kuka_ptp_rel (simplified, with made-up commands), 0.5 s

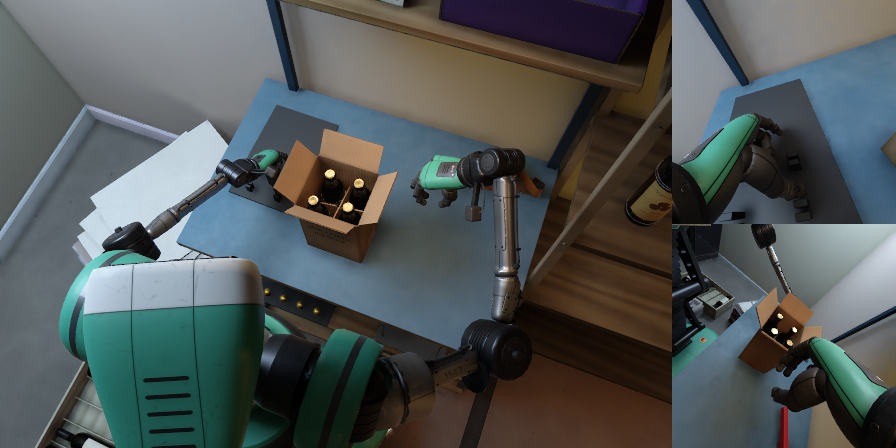R joints 49 45 -28 90 93 -99 -56, 463 -226 359, -1 0 -100, 1 100 0, 23, tips 15 28 125, 24 65 126, 7 66 126, -10 40 66, -22 39 59. L joints 29 32 -45 61 46 -29 31, 563 221 21, 4 -34 -94, -99 -13 0, 57, tips 17 1 124, 15 -97 125, 7 -44 74, -10 -41 66, -21 -39 59. Torso joints 421. Base. Camera -60 -300 1448, 34 21 -92, 36 -93 -8

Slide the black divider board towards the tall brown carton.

R: PTP_REL {A1 -0.03, A2 0.04, A3 0.03, A4 -0.05, A5 0.03, A6 0.00, A7 -0.09}
R: GRIP(22.8)
L: PTP_REL {A1 -1.90, A2 -2.19, A3 2.70, A4 1.91, A5 -10.16, A6 -1.97, A7 9.45}
L: GRIP(60.6)
L: SET_thumb({thumb_x -0.8, thumb_y -0.2, thumb_z 0.3})
L: SET_index({index_x -0.3, index_y 6.3, index_z 1.1})
